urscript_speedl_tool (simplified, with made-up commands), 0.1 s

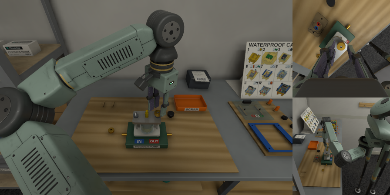R 41 323 344, 0 100 0, 64 0 -77, 33. Base. Head 0 39. Camera 1356, 0 63 78, 100 0 0

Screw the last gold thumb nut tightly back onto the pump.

speedl(in_tool([-0.040, -0.063, -0.189, 0.00, 0.00, -1.58]), a=5)
rq_move(184)
set_base([0.000, 0.000, 0.00])
set_head([0.00, 0.00])
